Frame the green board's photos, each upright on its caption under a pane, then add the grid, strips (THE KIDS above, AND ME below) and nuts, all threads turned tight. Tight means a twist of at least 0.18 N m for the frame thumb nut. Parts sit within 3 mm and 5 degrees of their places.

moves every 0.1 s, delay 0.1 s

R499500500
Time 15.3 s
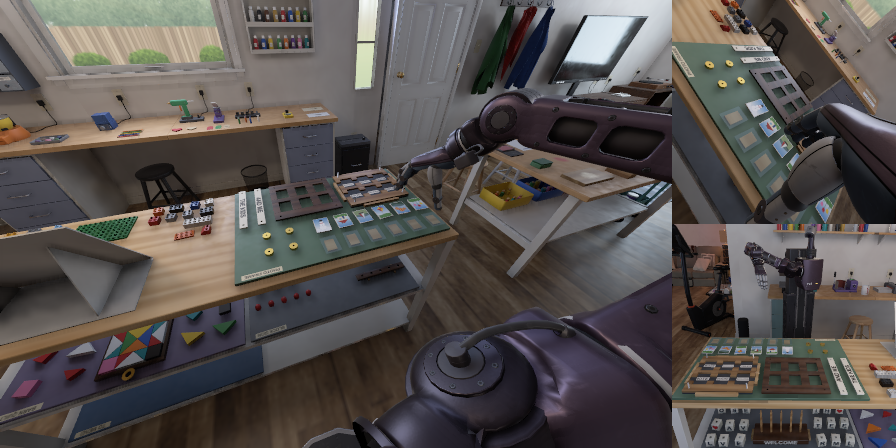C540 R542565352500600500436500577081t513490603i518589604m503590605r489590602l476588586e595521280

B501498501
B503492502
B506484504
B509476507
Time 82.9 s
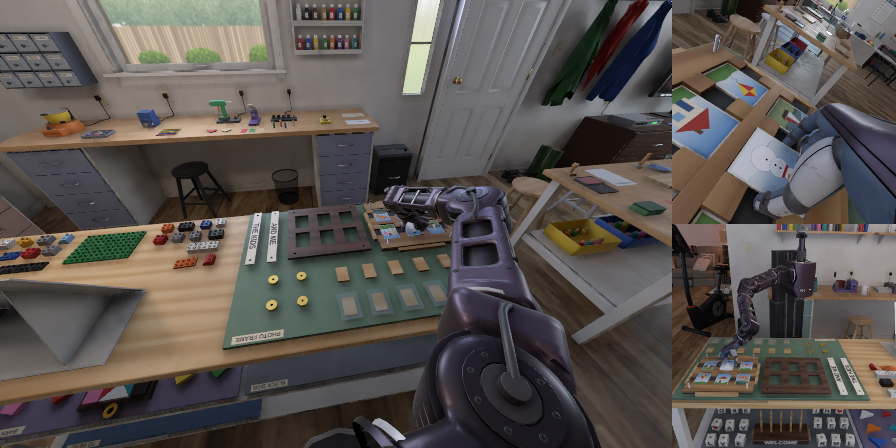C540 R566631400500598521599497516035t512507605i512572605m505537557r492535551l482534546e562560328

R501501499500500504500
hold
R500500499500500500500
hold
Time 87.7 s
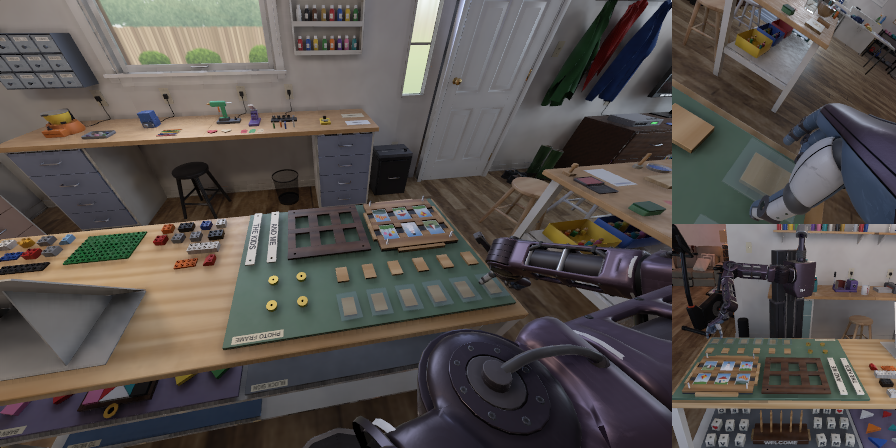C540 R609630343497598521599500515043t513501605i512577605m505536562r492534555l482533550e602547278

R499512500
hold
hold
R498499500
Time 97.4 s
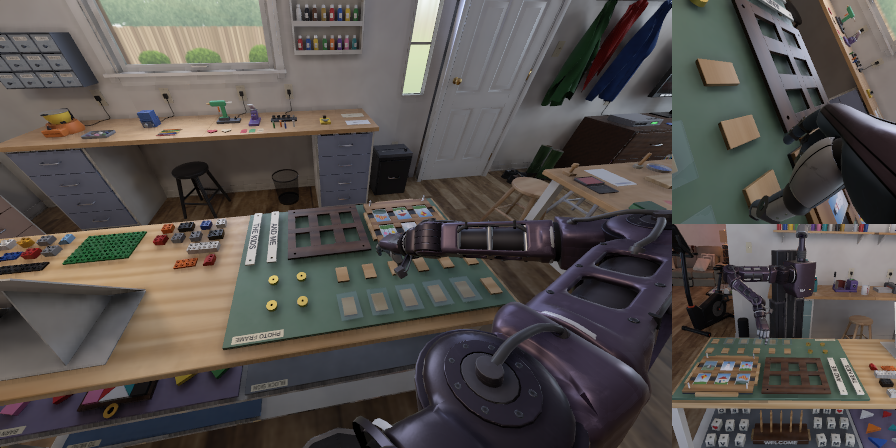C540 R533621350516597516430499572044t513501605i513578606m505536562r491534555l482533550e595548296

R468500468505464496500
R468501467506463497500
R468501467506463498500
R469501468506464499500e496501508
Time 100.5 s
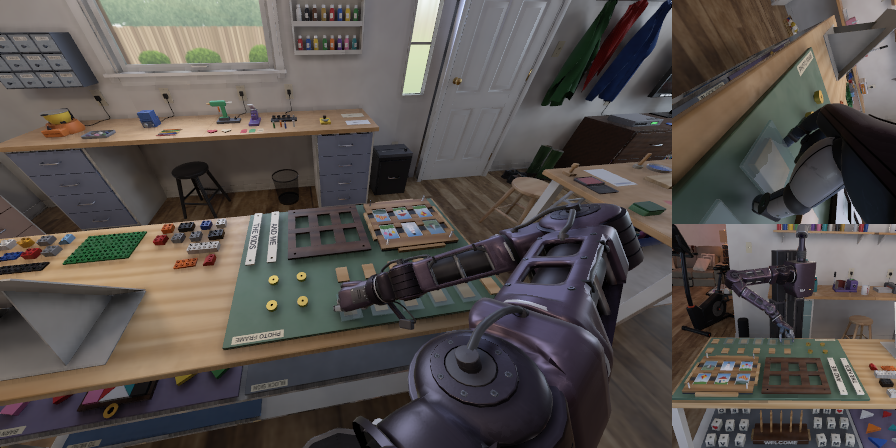C540 R508633326492591540402500480038t513505605i513573606m505536562r491534555l482533550e587554308

Rm500500498r500500498l501500498
Rt499500500i500499500m500500501r500500501l500500501
Rt500502500i500495500m500500501r500501500l500500501
Rt500503500m500500499r500501499l500500499
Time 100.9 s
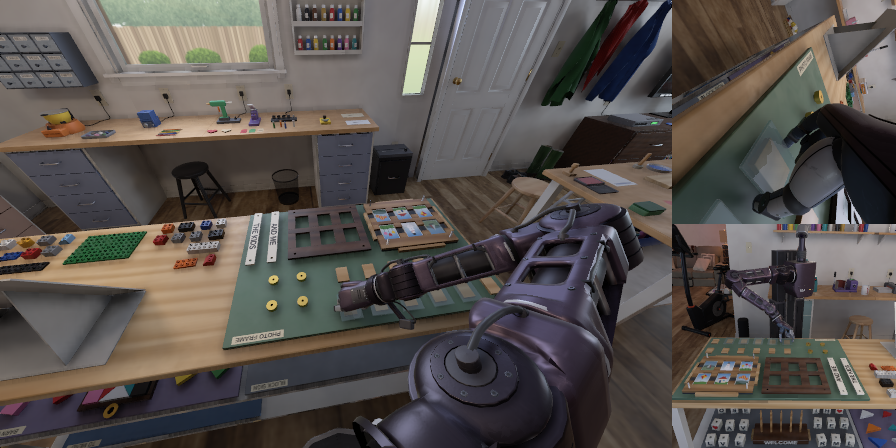C540 R508633326492591540402500480036t513505605i513572605m505536562r491534555l482533550e587554308

R499497499m500500497r500500497
R499491499t500504500r500500498
R499484499t500505500m500500498r500500498l500501498
R501477503i500496500m500500498
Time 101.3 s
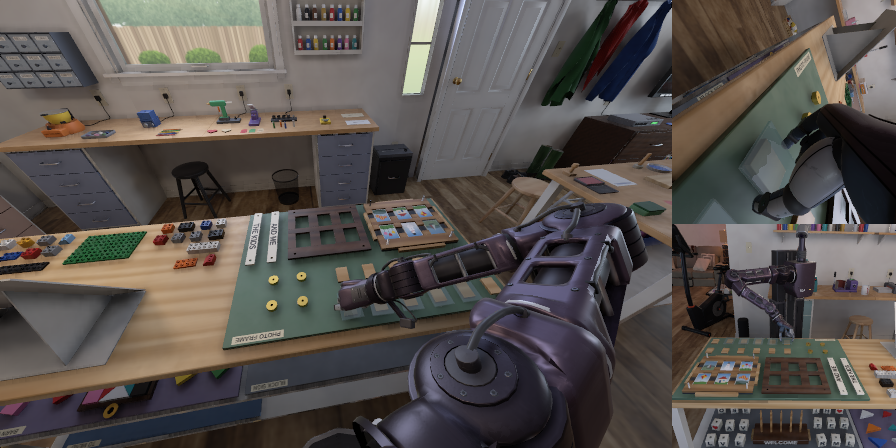C540 R508630326492591540402500480036t513505605i513571605m505536559r492534552l482533547e588553307

R505473510t500504500
R512476522501500500500
R520485537501500499500
R525493548502501499500e499490498
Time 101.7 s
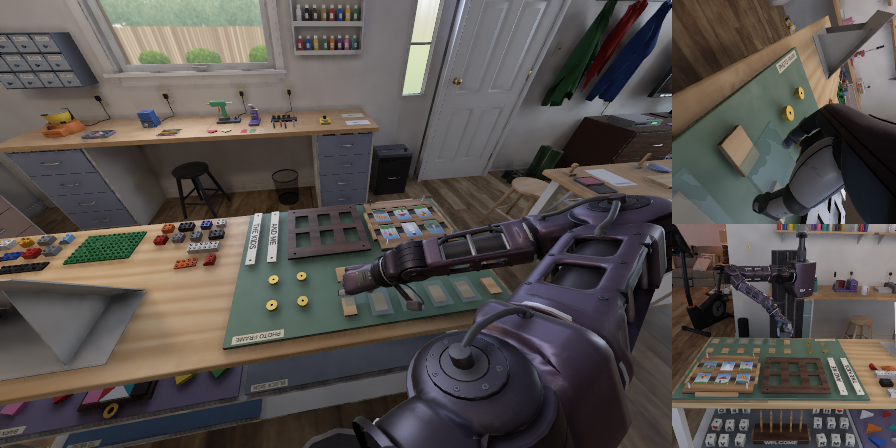C540 R514621337493591541402502481035t513505605i512571605m505536558r492534552l482534546e591545303

R527498553502501498500
R528499553503501498500
R527499551
R527499552503501499500
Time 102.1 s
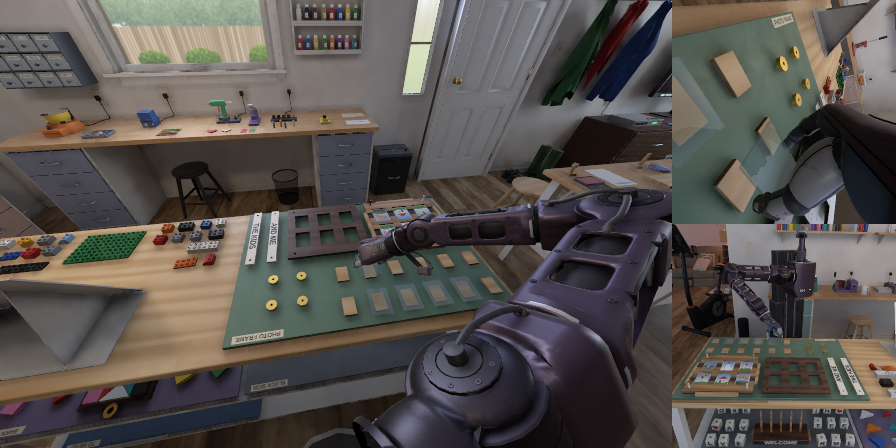C540 R524620355496590543402504482035t513505605i512571605m505536558r492534552l482534546e590546304

R527499552
R528500552503501498500
R528500552
R529500552503501497500
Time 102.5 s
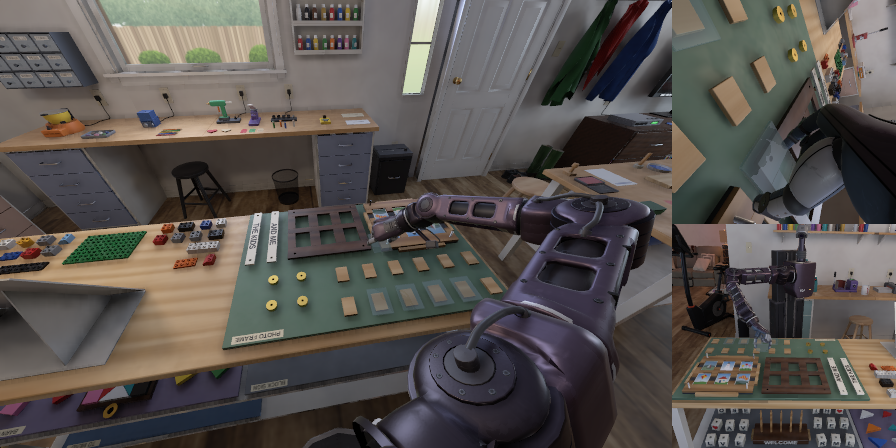C540 R534620376497589546402505483035t513505605i512571605m505536558r492534552l482534546e586552309

R528499553
R524502545502501497500
R518507533502501498500
R511509519
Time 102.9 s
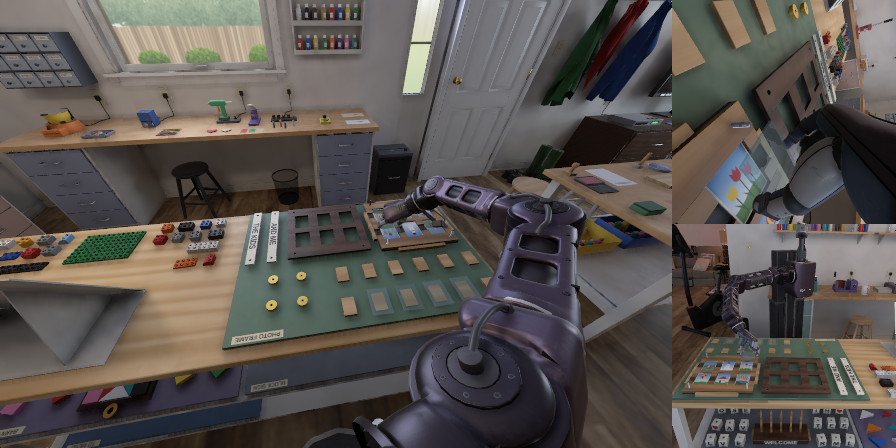C540 R544621394499588548402508484035t513505605i512571605m505536558r492534552l482534546e577559317

R505505507
R501501501
hold
hold
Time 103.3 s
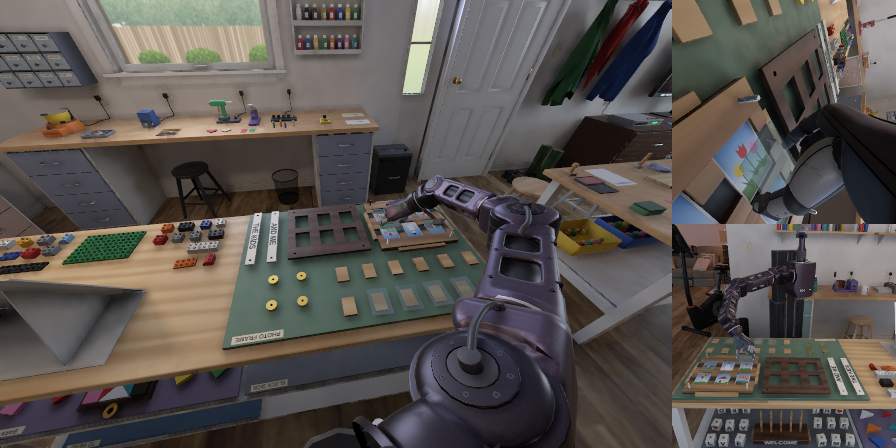C540 R545623397500588548402509484035t513505605i512571605m505536558r492534552l482534546e575561319

hold
hold
hold
R499499498
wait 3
R499506499
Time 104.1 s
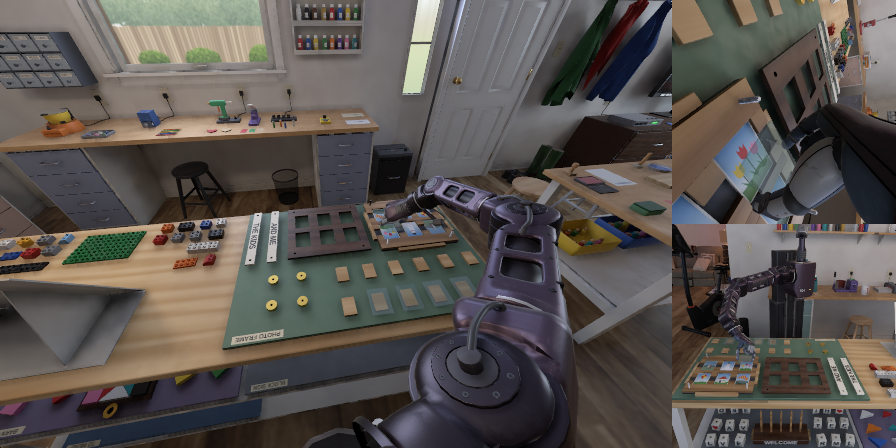C540 R545623396500588548402509484035t513505605i512571605m505536558r492534552l482534546e575561319

R499512499
R499516499
R499514499
R499510499
